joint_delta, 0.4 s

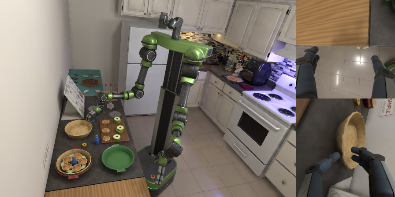R joints 17 3 93 7 -83 -25, 612 -318 917, 82 11 -57, 56 7 82, 28, tips 0 -23 145, 12 22 147, -12 22 147. L joints 30 25 73 29 -110 22, 621 438 941, 49 2 -87, -52 -80 -31, 126, tips 0 75 145, 12 -74 147, -12 -74 147. Torso joints 729. Camera 1327 875 1916, -68 -56 -47, -68 72 13

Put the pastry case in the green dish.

R497506466499528500484t500508500i500491500m500492500 L500500501500500500500
